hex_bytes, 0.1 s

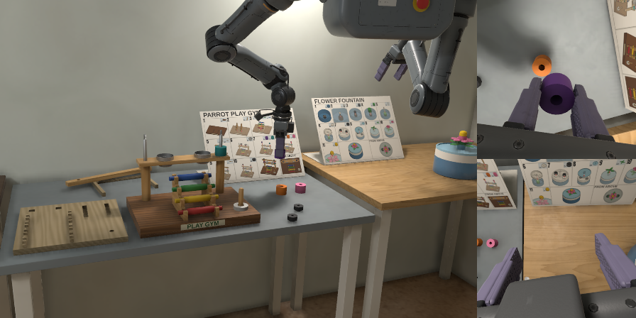R 576 180 1828, -26 87 43, 86 0 51, 94. L 169 460 1717, 0 100 1, 16 -1 99, 39. Base. Camera 615, 1 28 96, 100 -3 0

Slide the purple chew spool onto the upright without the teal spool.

8008008008008008000008D578F742800800800B1D800800800
